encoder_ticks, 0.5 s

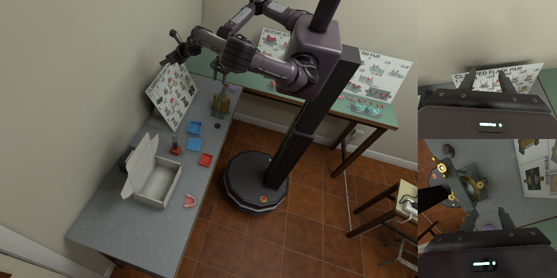R joints 93 31 -108 103 -73 -1 -92, 446 -109 185, 0 0 -100, 95 -30 0, 51. L joints 119 33 -124 97 -38 -17 -41, 684 110 387, 75 -17 -64, -22 -97 0, 52. Torso joints 846. Base. Camera 233 1018 1039, 12 -61 -78, -95 -30 8
3106,2405,817,3218,1220,2034,1004,51,3404,2424,641,3151,1618,1859,1585,52,846,0,0,2048

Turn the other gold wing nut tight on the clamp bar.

3098,2466,804,3313,1224,1990,1052,50,3398,2425,637,3154,1626,1851,1582,52,853,0,0,2048
